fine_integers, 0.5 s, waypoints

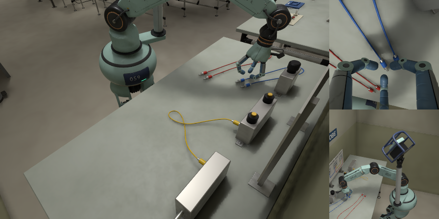R 425 413 900, -9 -17 -98, 49 -86 10, 29, tips 0 -23 132, 19 11 133, -20 11 133. Camera 941 -205 1430, -66 26 -71, 42 90 -6
42550,41267,89959,28989,7577,-2003,2922,0,-2267,13242,1942,1093,13258,-1983,1140,13258

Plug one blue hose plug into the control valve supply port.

42261,41843,88858,29154,7282,-1971,2924,0,-2274,13207,1992,1171,13204,-1992,1146,13251
